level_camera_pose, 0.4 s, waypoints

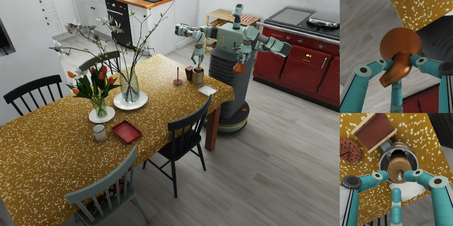R 218 1014 1853, 0 100 1, 94 0 -35, 30, tips 0 -23 146, 20 11 145, -20 11 145. L 550 921 1697, 0 100 1, -69 0 72, 22, tips 0 34 145, 12 -5 146, -9 -4 146. Base. Camera 1205, -2 65 76, 100 2 0
R555753713500600501594500465030t500500500i500500500m500500500 L637730674500600501431500572022t500500500i500500500m500500500 B500500500

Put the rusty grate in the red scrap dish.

R518750711500600501595500468039t500495501i503502501m496503502 L618731682497600503431496572007t500469485i473525473m521517483
